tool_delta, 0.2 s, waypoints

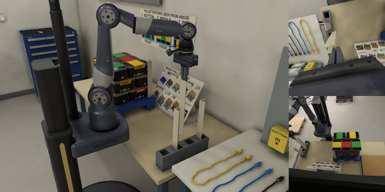R 183 416 1041, 0 100 0, -63 0 78, 3. Base. Camera 841, -1 44 90, 100 2 0

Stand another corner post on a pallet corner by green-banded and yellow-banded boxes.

R516559499499501480497 B500500500
